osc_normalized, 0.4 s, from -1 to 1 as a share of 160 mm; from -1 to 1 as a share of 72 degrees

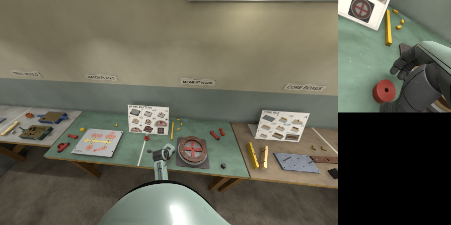R 518 -60 58, 0 0 -100, 78 -63 0, 63, tips 20 15 148, 31 98 150, 8 97 150, -14 49 80. Base. Head -9 45. Camera 110 -12 955, 70 -11 -71, -15 -99 0

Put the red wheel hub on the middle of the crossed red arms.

[0.020, -0.010, -0.185, -0.007, 0.002, 0.007, 0.13, 0.001, 0.018, 0.000, 0.000, -0.036, 0.000, 0.000, -0.035, 0.000, 0.000, 0.000, 0.000, 0.000, 0.000, 0.000, 0.000, 0.000]
